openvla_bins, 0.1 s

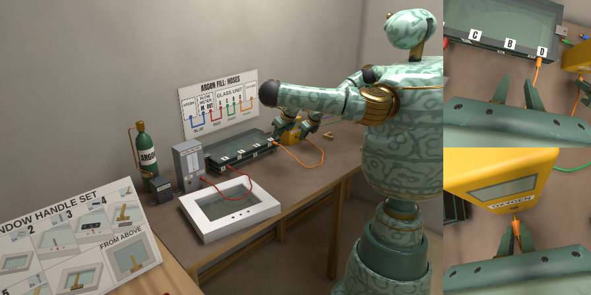R 433 -55 1645, -20 64 74, 81 -32 49, 14. L 263 -59 1451, -22 62 75, 81 -32 50, 30. Base. Camera 749, -9 -90 -43

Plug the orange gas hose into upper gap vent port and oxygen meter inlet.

128 129 129 128 128 128 0 128 128 126 128 128 128 69 128 128 128
